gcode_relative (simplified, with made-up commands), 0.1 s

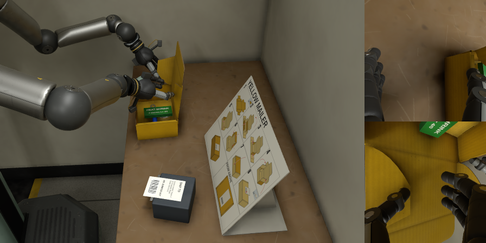R 643 34 157, 72 45 -52, -53 85 0, 48, tips 0 -33 145, 23 33 147, 0 33 147, -23 33 147. L 656 262 64, 52 -32 -79, -11 -94 31, 126, tips 0 76 145, 23 -74 147, 0 -74 147, -23 -74 147. Base. Camera 526 -1035 942, 13 74 -66, 98 -18 -2

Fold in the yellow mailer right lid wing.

T1 G91 G1 X-15.0 Y-2.6 Z0.9 A-0.1 B1.2 C-1.2 S52.1
T1 M100 (thumb) 0.0 -1.0 0.3
T2 G91 G1 X0.0 Y0.0 Z0.0 A0.0 B0.0 C0.0 S117.6
